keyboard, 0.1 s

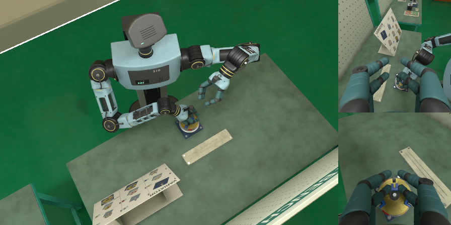R 111 1339 543, 70 71 1, 2 0 -100, 12, tips 19 -14 131, 19 14 131, -19 14 131, -19 -15 131. L 137 1046 507, -54 65 -53, -70 0 72, 23, tips 18 20 131, 19 -20 131, -19 -20 131, -19 20 131. Base. Camera 1463, -2 92 39, 100 2 0

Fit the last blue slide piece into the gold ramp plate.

L> x1
